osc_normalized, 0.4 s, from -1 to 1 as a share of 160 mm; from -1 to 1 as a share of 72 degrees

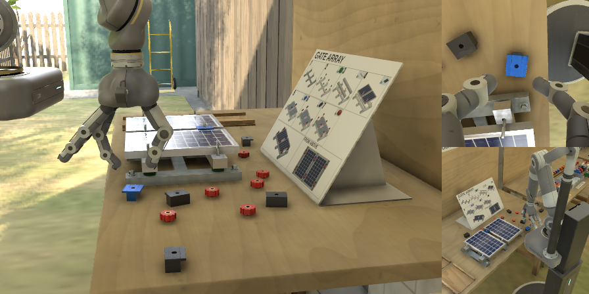R 367 -106 82, 0 0 -100, -100 1 0, 47, tips 0 -37 176, 30 124 157, 0 34 178, -30 125 157. Base. Camera 555 -1069 348, -2 97 -25, 100 1 -1

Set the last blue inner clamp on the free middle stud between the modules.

[-0.010, -0.017, -0.015, 0.000, 0.000, -0.025, 0.37, 0.000, 0.000, 0.000, 0.000, 0.000, 0.000, 0.000, 0.000, 0.000, 0.000, 0.000, 0.000, 0.000, 0.000, 0.000]
